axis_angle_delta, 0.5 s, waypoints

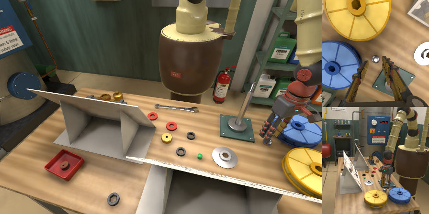R 358 507 60, 0 0 -100, 71 -71 -1, 46. Camera 930 341 580, -64 -39 -66, -50 87 -3

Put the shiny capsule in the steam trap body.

position: 0.2 0.1 0.0; rotation: -0.91 0.41 0.02 0.4; gripper: 5.0
